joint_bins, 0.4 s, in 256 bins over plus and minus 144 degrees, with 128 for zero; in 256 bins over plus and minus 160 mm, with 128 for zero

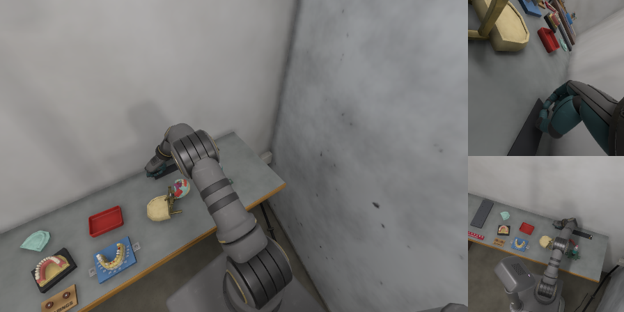R joints 4 56 -7 72 57 54 -130, 603 21 6, 23 -4 -97, 16 99 0, 0, tips 15 30 90, 16 45 92, 6 36 57. Torso joints 537. Base. Head -39 48. Camera 2 109 688, 52 -43 -74, -63 -78 0

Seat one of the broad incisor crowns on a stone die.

128 128 128 128 128 128 128 0 128 128 128 128 128 128 128 128 128 128 128 128 128 128 128
